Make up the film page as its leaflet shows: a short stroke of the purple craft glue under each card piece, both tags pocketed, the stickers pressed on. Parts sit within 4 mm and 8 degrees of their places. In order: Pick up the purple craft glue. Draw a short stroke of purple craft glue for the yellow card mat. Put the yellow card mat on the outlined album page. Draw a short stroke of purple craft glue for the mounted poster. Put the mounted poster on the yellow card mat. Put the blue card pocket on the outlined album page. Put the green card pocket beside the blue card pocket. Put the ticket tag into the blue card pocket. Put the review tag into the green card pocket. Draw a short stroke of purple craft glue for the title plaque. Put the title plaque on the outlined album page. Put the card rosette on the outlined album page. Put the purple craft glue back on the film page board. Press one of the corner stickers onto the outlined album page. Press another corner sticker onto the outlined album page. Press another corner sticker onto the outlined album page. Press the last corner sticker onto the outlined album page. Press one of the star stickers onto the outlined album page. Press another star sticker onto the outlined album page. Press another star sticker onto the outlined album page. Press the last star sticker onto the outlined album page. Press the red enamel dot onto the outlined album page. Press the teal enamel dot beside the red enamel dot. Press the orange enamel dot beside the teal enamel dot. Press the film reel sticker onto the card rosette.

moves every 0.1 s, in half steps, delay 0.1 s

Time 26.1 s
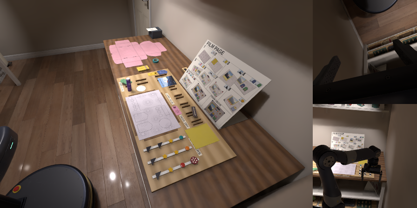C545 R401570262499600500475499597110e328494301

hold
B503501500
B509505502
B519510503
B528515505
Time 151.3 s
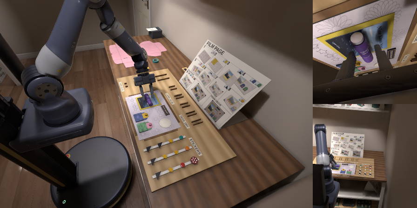C545 R496641398520581445594500534040e449521403

hold
hold
R499500497
R499500497502500501460
hold
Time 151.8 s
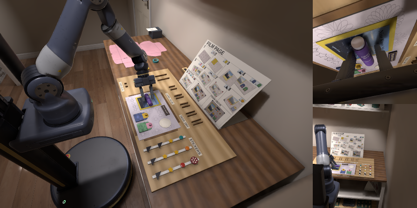C545 R496642398520581445594500534040e450521403

hold
hold
hold
hold
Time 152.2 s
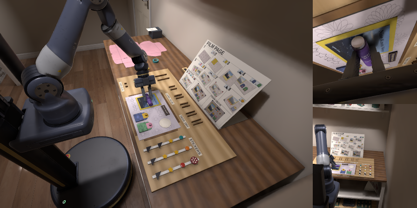C545 R496642398519582445594500534023e450521403

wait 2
R498472499
R496446503504500502500
R482434514524500509500
R464438525547502518500
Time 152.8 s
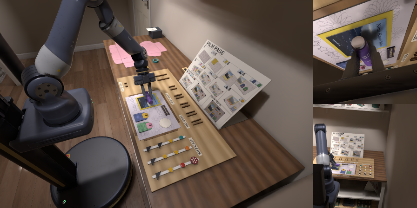C545 R495634399518584448594501534023e444514397

R453458535561500524500
R450480541569500528500
R451492543569500528500
R451494543570500526500
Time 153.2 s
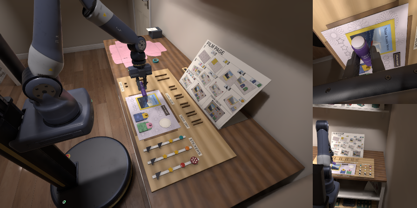C545 R485627407502600491594502534023e436504383

R451494543571500527500
R451494543571500527500
R451496543571500527500
R451498543571500527500
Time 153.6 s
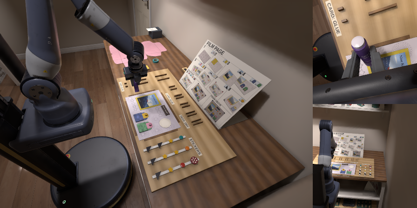C545 R474626417483589542593501536023e440505376

R457508540566500524500
R464522534556502522500
R478532518534502512500
R491538505
